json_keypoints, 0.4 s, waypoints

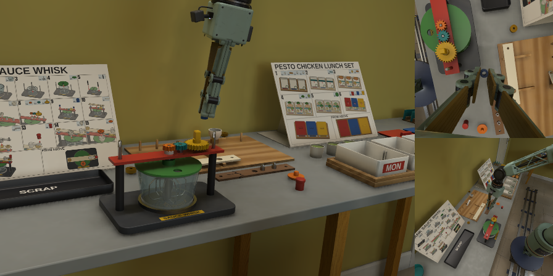R 113 -680 1069, 14 -7 -99, -30 -95 3, 17. Base. Camera 651 259 1303, -48 -83 -28, -87 48 6
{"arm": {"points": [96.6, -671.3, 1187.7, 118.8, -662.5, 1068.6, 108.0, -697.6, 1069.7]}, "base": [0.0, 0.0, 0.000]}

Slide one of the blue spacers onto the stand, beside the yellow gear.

{"arm": {"points": [117.9, -599.8, 1203.1, 136.4, -590.6, 1084.4, 136.0, -610.6, 1084.5]}, "base": [-0.7, 0.0, 0.000]}
